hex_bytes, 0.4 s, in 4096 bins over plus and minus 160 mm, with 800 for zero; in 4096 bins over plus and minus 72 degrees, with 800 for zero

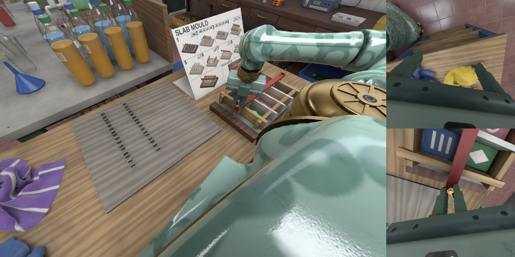R 166 379 384, 1 100 0, 95 -1 -32, 13. L -474 297 -424, -1 100 1, -98 -1 -22, 110. Base. Head -48 54. Camera 1310, 0 81 59, 100 0 0

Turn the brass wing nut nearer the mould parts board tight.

7F78048007FD7FA807B9D800800800800800800000800800800800800
